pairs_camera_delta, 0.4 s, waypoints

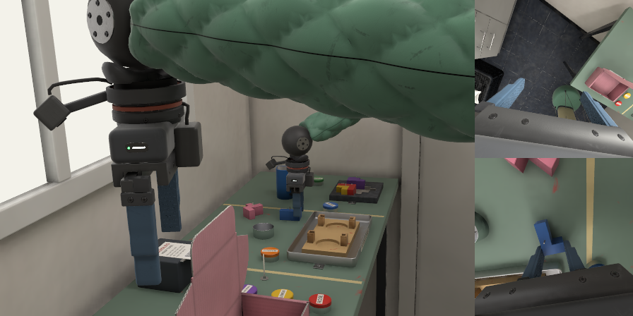R 180 153 1645, 5 97 24, 28 -25 93, 38. L -73 81 533, 5 97 25, 5 -25 97, 110. Base. Camera 593, -5 -97 -25

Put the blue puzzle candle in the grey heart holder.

R: position x=+0 y=-9 z=-2 rotation rx=+0.4 ry=+0.0 rz=-0.2 grip=-10 | L: position x=+0 y=+0 z=+0 rotation rx=+0.1 ry=+0.0 rz=+0.1 | base forward=+0 left=+0 turn_left=+0.0
